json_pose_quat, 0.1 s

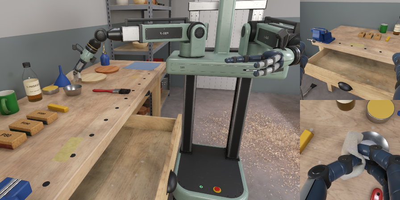R 329 -747 1012, 24 -59 -77, -93 -37 0, 0, tips 0 8 140, 12 16 145, -12 16 146. L 577 12 1147, 40 -91 -11, -91 -40 -5, 126, tips 0 75 145, 12 -74 147, -12 -74 147. Camera 1222 -106 1292, -89 -24 -39, -25 97 -2
{"right": {"position": [0.329, -0.747, 1.012], "rotation": [0.189, 0.779, -0.528, 0.280], "gripper": 0.000, "thumb": [0.000, 0.008, 0.140], "index": [0.012, 0.016, 0.145], "middle": [-0.012, 0.016, 0.146]}, "left": {"position": [0.577, 0.012, 1.147], "rotation": [0.350, 0.613, -0.421, 0.570], "gripper": 0.126, "thumb": [0.000, 0.075, 0.145], "index": [0.012, -0.074, 0.147], "middle": [-0.012, -0.074, 0.147]}}

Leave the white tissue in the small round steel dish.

{"right": {"position": [0.308, -0.785, 1.002], "rotation": [0.191, 0.778, -0.527, 0.283], "thumb": [0.000, 0.024, 0.129], "index": [0.012, 0.000, 0.138], "middle": [-0.012, -0.004, 0.138]}}
